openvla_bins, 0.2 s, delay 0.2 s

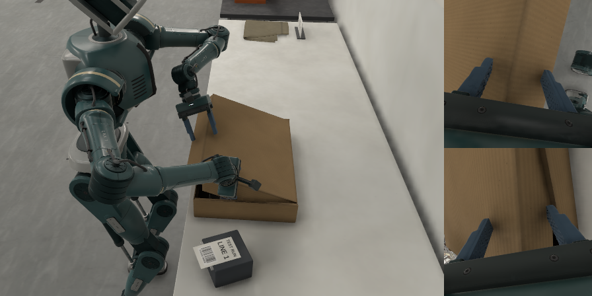R 41 105 1292, 20 23 95, -14 97 -20, 79. L -61 -47 1408, 32 93 16, -93 26 27, 71. Base. Camera 1811, 1 -79 -61

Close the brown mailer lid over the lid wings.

129 127 126 128 128 128 183 128 128 128 128 128 128 164 128 128 128
